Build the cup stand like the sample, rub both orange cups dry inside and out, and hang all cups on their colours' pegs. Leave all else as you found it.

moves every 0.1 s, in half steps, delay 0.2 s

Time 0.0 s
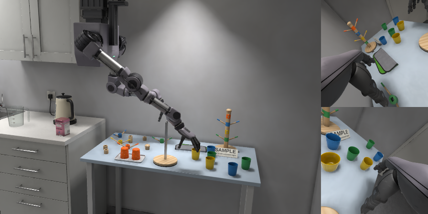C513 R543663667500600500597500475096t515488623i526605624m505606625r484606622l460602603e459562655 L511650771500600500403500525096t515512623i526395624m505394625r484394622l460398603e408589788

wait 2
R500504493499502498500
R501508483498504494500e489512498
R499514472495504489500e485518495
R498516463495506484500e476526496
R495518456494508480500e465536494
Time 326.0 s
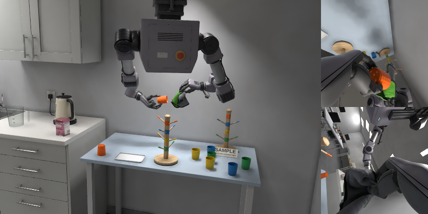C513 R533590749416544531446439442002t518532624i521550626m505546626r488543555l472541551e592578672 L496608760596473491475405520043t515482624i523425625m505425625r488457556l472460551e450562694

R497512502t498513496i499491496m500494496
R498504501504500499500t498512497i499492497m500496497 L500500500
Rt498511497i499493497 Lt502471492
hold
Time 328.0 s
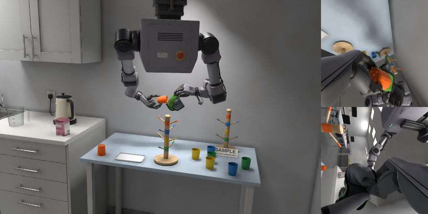C513 R522595751411533531455443431002t518531624i521550625m505546625r488543555l472541551e580581677 L496608760596473490475405520042t515482624i523425625m505424625r488457556l472460551e450562694

R463508505
R468508506501498502500
R476506504
R484504501
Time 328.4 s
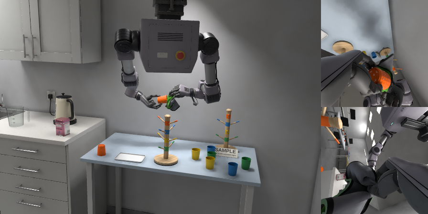C513 R514597752410532528458442430002t518531624i521550626m505546625r488543555l472541551e573581680 L496608760596473490475405520042t515482624i523425625m505424625r488457556l472460551e450562694

R491502501
Rt498512497i499491497m500495497
Rt498514496i499490496
Rt498516495i499489496m500493496
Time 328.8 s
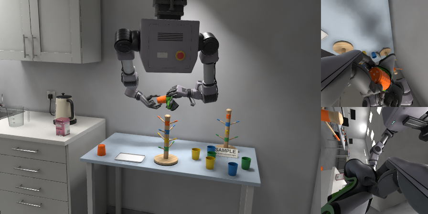C513 R511597752409532528458442430002t518531624i521550626m505546625r488543555l472541551e571581680 L496608760596473490475405520042t515482624i523424625m505424625r488457556l472460551e450562694

Rt499518495i499489496m500492496
R498502501t498516495i499492497m500495497r500499501l500499501
R496502501t497503498i501507501m500510500r500498504l500498503 Lt504472492
R491502501t497487500i502522502m500530502r501496507l501497506
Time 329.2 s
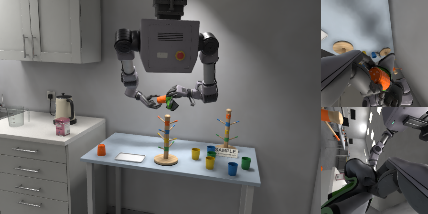C513 R511597752409532528458442430001t518531625i521550625m505546625r488543555l472541551e571581680 L496608760596473490475405520042t515482624i523424625m505424625r488457556l472460551e450562694

R488502500t497480500i503530500m500533501r500498506l500499505
R487504502t498478500i503529498m500524499r500499506l500499505
R484504501t499483499i502515498m500513498r500500505l500500504
R481504500t499489499i501507499
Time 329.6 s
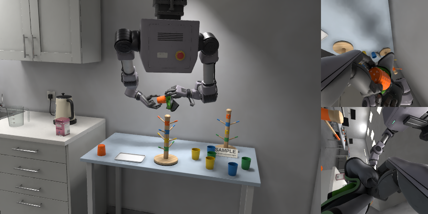C513 R509598752409532528458442430040t516518625i523572627m505574627r489540562l473538556e570581680 L496608760596473490475405520042t516482624i523424625m505424625r488457556l472460551e450562694

R479504501i500501500m500503500
R479504501
R478504500t499500500
R478504500t500502500
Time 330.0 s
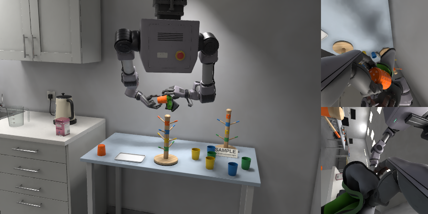C513 R506599752409532528458442430063t515505623i524582625m505582625r489540566l473538560e567582680 L496608760596473490475405520042t516482624i523424625m505424625r488457556l472460551e450562694

R481502500t500504501
R483502499t501505501
R486502500t501506501
R484502498t501506500 Lt502472493
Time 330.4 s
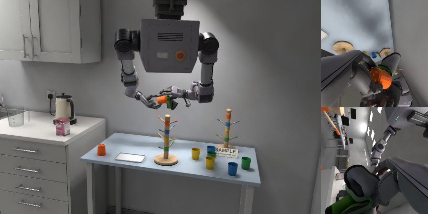C513 R502599752409532528458443430062t514505624i524582625m505582625r489540566l473538560e564582680 L496608760596473490475405520043t516482624i523424625m505424625r488457556l472460551e450562694

R486500500t502506500
R484500498499498503500t502506500
R483500499t502506500
R483500499t501506500
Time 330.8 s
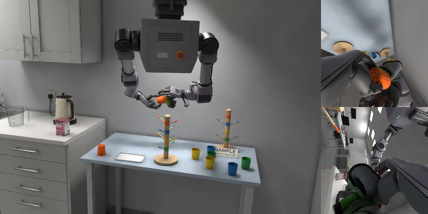C513 R499600752410532528458443430059t514509624i524582625m505582625r489540566l473538560e562582680 L495608760596473490476405520043t515482624i523424625m505424625r488457556l472460551e450562694

R484502498t501507500
R487502499
R490500499t501508500
R491500501
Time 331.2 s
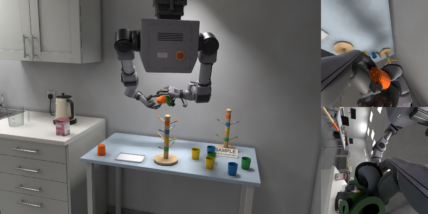C513 R497600752409532528458443430059t515509624i524582625m505582625r489540566l473538560e560582680 L495608760596473490476405520043t515482624i523425625m505425625r488457556l472460551e450562694

Rt501509500
R494500499 Lt503469492i499517497m500516496
Rt501509500
Rt501509500
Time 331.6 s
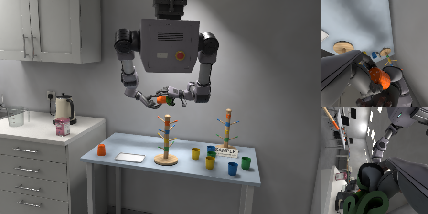C513 R496600752409532528458443430058t515510624i524582625m505582625r489540566l473538560e560582680 L495608760596473490476405520043t515482624i523425625m505425625r488457556l472460551e450562694

hold
R495502496t501509500
R493508493
R493512493
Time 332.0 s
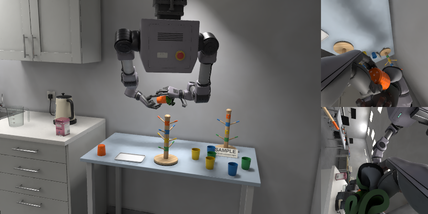C513 R496600752409532528458443430056t515511624i524582625m505582625r489540566l473538560e560582680 L495608760596473490476405520043t514483624i523426626m505425625r488457556l472460551e450562694

R496516498
R497512507t503508500
R497506514t504507500
R494496513t505505500
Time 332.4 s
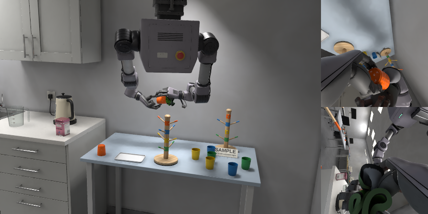C513 R496602752409532528458443429054t512514625i524582625m505582625r489540566l473538560e559582681 L495609760596474490476405520043t513482624i523425626m505424625r488457556l472460551e450562694

R491488508t505503500
R491486497t503501499
R490486488t502501499 L507496500499500498500
R491498482t500502499
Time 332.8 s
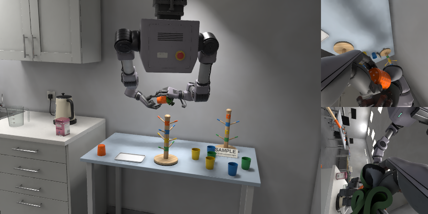C513 R495601754409532528458443430052t517515625i524582625m505582625r489540566l473538560e559581682 L495608760596474490476405520043t514483624i523425626m505425625r488457556l472460551e450562694

R492510481
R495520489t500507500
R500522500t502509500
R500516512 L505494504
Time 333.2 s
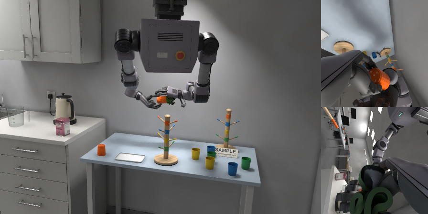C513 R494601751409532528458443429059t514508624i524582625m505582625r489540566l473538560e558582680 L495608760596474490476405521042t512483624i523426626m505425625r488457556l472460551e450563693

R498508518
R494496516t505504500
R492486510
R491484497t503500500
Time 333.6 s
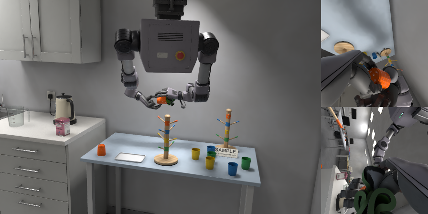C513 R495602754409532528458443429052t514516624i524582625m505582625r489540566l473538560e558581683 L495609760596474491477405520043t514482624i523425626m505424625r488457556l472460551e450563694

R490488485
R490492485t499501500
Rt499505500
hold
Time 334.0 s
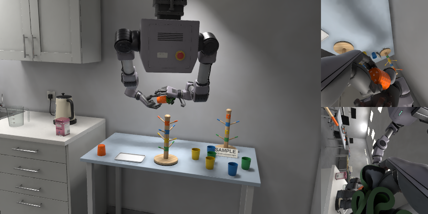C513 R494600753410532528458443430058t517509624i524582625m505582625r489540566l473538560e558582681 L495608760596474490476405520042t514482624i523425626m505425625r488457556l472460551e450563693

Rt498509500
hold
Rt498510500
R493498497500500500500t498511500
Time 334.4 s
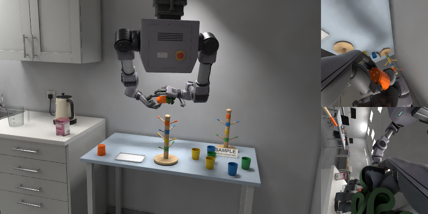C513 R493600752409532528458443430060t517507624i524582625m505582625r489540566l473538560e558582681 L495608760596473490476405521042t513483624i523426626m505425625r488457556l472460551e450562694

R491498497499502498500
R490498495501504497500t499512500
R488496496501506497500t499513500
R490498495501504497500t500514500
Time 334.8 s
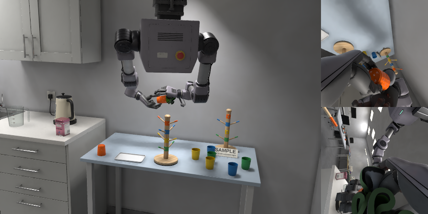C513 R493600752411534529456443431060t515508624i524582625m505582625r489540566l473538560e557583679 L495608760596473490476405521042t513483624i523426626m505425625r488457556l472460551e450562694

R491498497500502500500
Rt501515500
Rt501516500
Rt501516500
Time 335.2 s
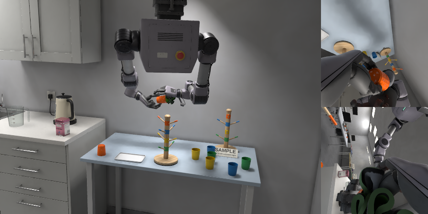C513 R492600752413536532452445432060t514508624i524582625m505582625r489540566l473538560e557584677 L495608760596473490476405521042t513484624i523427626m505425625r488457556l472460551e449562694

Rt501517499
hold
R493494500494502502500t502517499 L508500502503498501500
R491492504484506501500t502517499 L508500502507498500500
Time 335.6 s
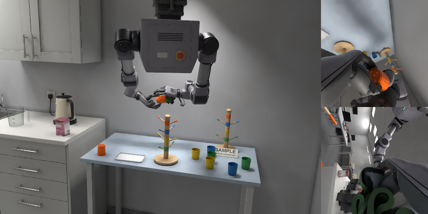C513 R492600752413536533452445432058t514509625i524582625m505582625r489540566l473538560e557584677 L495608760596473490476405521042t512484624i523427626m505426625r488457556l472460551e449562694

R492488510468510502500t502517499 L510500501512496500500
R492484517450514504500 L511500502516494499500
R495484525433516508500 L511500502523494499500
R496484534421516511500t502516498 L510502501529494498500
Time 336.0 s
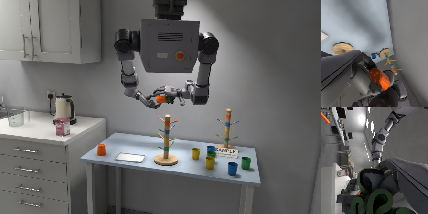C513 R492599754415542531448435445056t515511625i524582625m505582625r489540566l473538560e557584676 L495608760596474490475404515042t514484624i523427626m505426625r488457556l472460551e450566690

R497486540412516515500 L510502501534492497500
R498492542407516515500 L509502499534492497500
R498500542404518514500t501512499 L508502497534494497500
R500506543402518514500t501510499 L508502497536494496500
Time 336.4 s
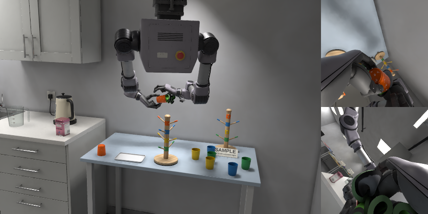C513 R493597760415550515449414495052t515515624i524582625m505582625r489540566l473538560e558583679 L495607761596474489473404494042t517485625i523427626m505428625r488457556l472460551e451572684

R500514540403518513500t501509499 L509502496536494496500
R502520537406520513500t500507500 L509502496536494496500
R502528532403520513500t499507500 L509500496536494496500
R502534525404520514500t498507500 L509500496534494494500
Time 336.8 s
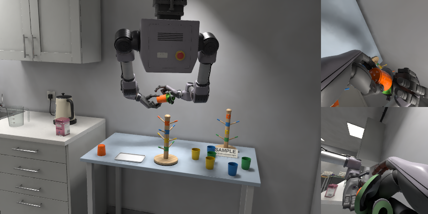C513 R494600767411545491459429558052t517516624i524582625m505582625r489540566l473538560e557582680 L495608761596475487472409469042t518484625i523426626m505427625r488457556l472460551e451576678

R503538519404520514500t498507499 L508498497534494494500
R505542511403520513500 L509498496534494494500
R504544502405520512500t497507499 L509496496536494493500
R502544496403520513500 L509494496536496493500
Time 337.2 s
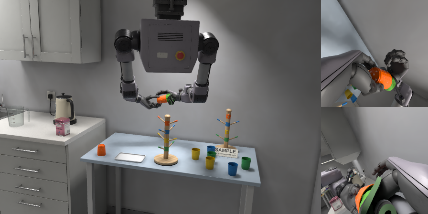C513 R495606771406526479473481594055t517513625i524582625m505582625r489540566l473538560e555583679 L495608761596476485472420447042t518482625i523424626m505425626r488457556l472460551e451579674

R501544487403518513500 L508494497536496493500
R500542481406518513500t497507500 L511492498536496493500
R497540473405518512500 L509492496536496493500
R495536467403518513500t497507500 L509492496535496492500
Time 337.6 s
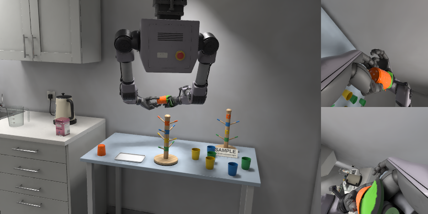C513 R497613769402504481484545588054t516513624i524582625m505582625r489540566l473538560e553584675 L495609761596478484473436428042t516481624i523424626m505424626r488457556l472460551e450580671

R493528464403518513500t497507500 L511490498535496492500
R494522458402518514500 L512490500537496490500
R491516453402516514500t497506500 L509492499537496490500
R489508454403516513500 L507492503535494492500
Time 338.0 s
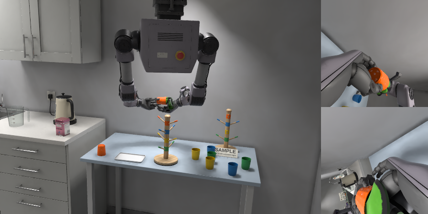C513 R497618764401487498488590543055t515513624i524582625m505582625r489540566l473538560e551586671 L495608760596479482475456414042t515482624i523425626m505424625r488457556l472460551e449581670

R488498453401516512500 L507492503536494493500
R487492454402516511500t497506500 L507492503534494494500
R485486459409516511500 L507494503533494495500
R485482467420514509500 L506496506530492495500
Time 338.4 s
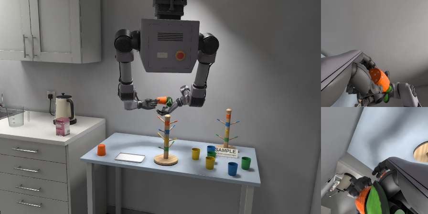C513 R496618756403484521480595478055t515512625i524582625m505582625r489540566l473538560e551586669 L495608760596480480476480405042t514485624i523428626m505427625r488457556l472460551e447580672

R488482474436510508500 L506496506524492496500
R490486480456506505500 L508496505517494496500
R491490487473504503500t496507499 L508496505511496498500
R492496491488502500500 L506498506
